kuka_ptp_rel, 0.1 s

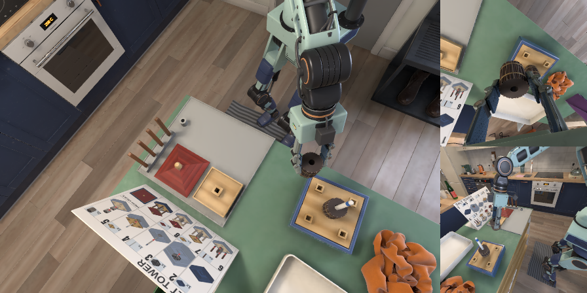R joints -7 30 49 92 -22 49 -5, 441 425 257, 14 30 -94, -91 42 0, 56. Torso joints 405. Base. Camera 679 473 879, -13 -35 -93, -78 62 -13

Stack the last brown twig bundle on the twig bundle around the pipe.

PTP_REL {A1 -4.04, A2 0.64, A3 -1.59, A4 -3.51, A5 -1.12, A6 1.81, A7 3.92}
GRIP(45.9)
